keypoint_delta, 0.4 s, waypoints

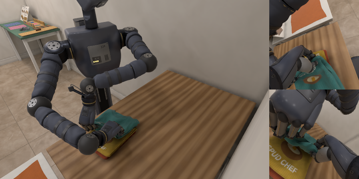R -133 635 504, 14 94 31, 39 -34 86, 5, tips 20 43 122, 20 64 126, 4 60 125, -12 56 122, -28 58 109. L -249 615 560, 13 94 32, 35 -34 87, 0, tips 19 -46 122, 22 -62 127, 4 -57 125, -12 -51 122, -27 -53 109. Base. Camera 1509, -3 59 81, 100 5 0

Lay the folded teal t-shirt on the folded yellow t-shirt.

R498503497502499504499502496t497515494i501486496m500494497r500500500l500500500 L499503497499501500499501500t502468481i498529487m501512494r500500500l500500500 B500500500
